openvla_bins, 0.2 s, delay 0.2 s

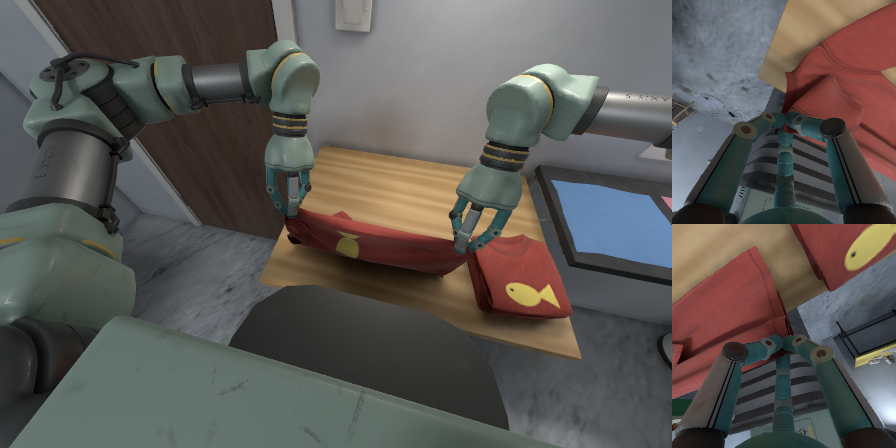R 240 39 451, -10 87 48, 30 49 -82, 2, tips 0 -10 146, 5 3 148, -11 5 147. L -97 -31 504, -10 87 49, 67 -30 68, 2, tips 0 10 146, 4 -3 147, -11 -4 146. Base. Camera 1350, 0 -59 -81

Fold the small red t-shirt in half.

129 128 136 128 128 128 71 128 128 128 128 128 128 128 128 128 129 128 136 128 128 128 64 128 128 128 128 128 128 128 128 128 128 128 128
